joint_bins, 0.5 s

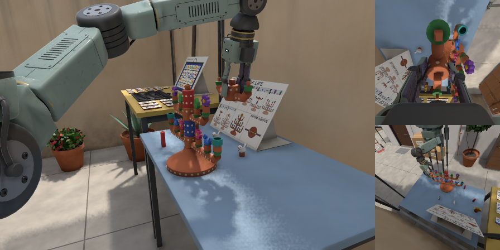R joints -62 119 93 68 79 101 -99, 758 315 293, -2 29 -96, -100 -7 0, 45. Torso joints 615. Base. Camera 386 -325 408, 31 91 -29, 94 -34 -5

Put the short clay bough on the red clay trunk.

101 138 113 104 131 144 171 72 129 128 128 128
